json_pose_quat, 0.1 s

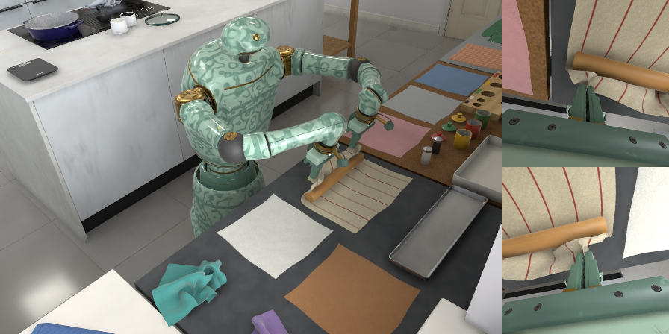R 567 -112 862, -26 -1 -97, 1 -100 1, 2. L 567 113 862, -26 0 -96, 1 -100 0, 2. Base. Camera 1232 -1026 1734, -58 55 -60, 72 69 -6
{"right": {"position": [0.567, -0.112, 0.862], "rotation": [0.005, 0.991, 0.004, -0.132], "gripper": 0.002}, "left": {"position": [0.567, 0.113, 0.862], "rotation": [0.001, -0.991, -0.004, 0.133], "gripper": 0.002}, "base": [0.000, 0.000, 0.000]}

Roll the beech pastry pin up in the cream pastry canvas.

{"right": {"position": [0.579, -0.113, 0.855], "rotation": [0.005, 0.989, 0.003, -0.148], "gripper": 0.006}, "left": {"position": [0.579, 0.113, 0.855], "rotation": [0.001, -0.989, -0.004, 0.148], "gripper": 0.000}}
